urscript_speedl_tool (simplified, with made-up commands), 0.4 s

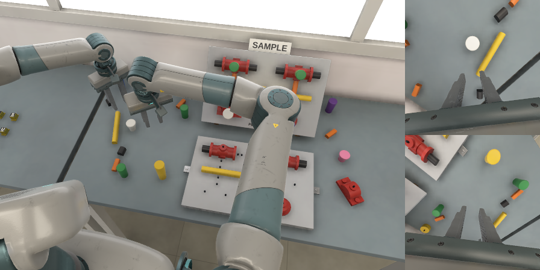R -180 819 617, -7 98 17, -92 0 -39, 33. L -329 893 758, 0 100 0, -77 0 -64, 37. Base. Camera 964, -2 83 56, 100 2 0

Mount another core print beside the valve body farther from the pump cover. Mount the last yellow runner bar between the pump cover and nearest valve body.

right: speedl(in_tool([-0.097, 0.187, 0.094, 0.08, -0.08, 0.42]), a=5)
right: rq_move(190)
left: speedl(in_tool([-0.146, 0.030, 0.015, -0.01, -0.01, 0.24]), a=5)
left: rq_move(182)
set_base([0.000, 0.000, 0.000])
